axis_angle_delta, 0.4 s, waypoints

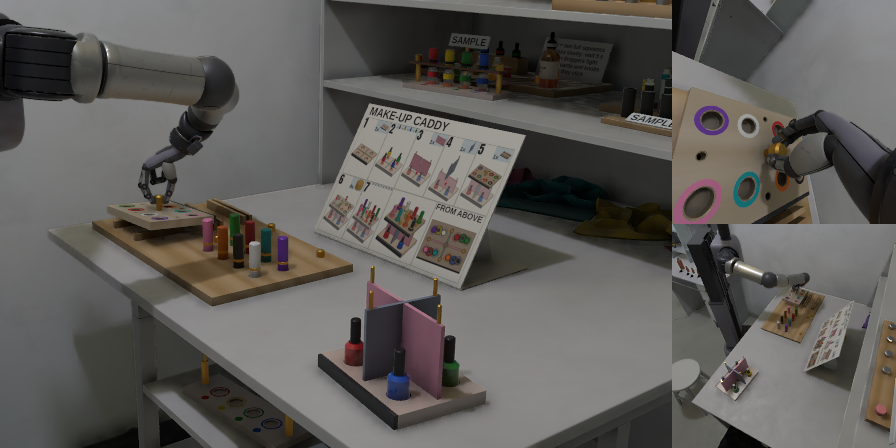R 494 -6 845, 0 0 -100, -41 91 0, 14, tips 13 26 104, 20 52 105, 6 55 106, -8 34 51. Base. Camera -838 -1145 1327, 84 46 -30, 48 -88 2

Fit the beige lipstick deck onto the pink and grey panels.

position: -1.7 -4.6 6.1; rotation: -0.03 -0.03 -1.00 11.9; gripper: 0.0; thumb: 0.1 1.5 -0.5; index: -0.1 -0.7 -0.2; middle: -0.1 -0.9 -0.4; ring: 0.0 0.0 -0.3
base: 0.0 0.0 0.0
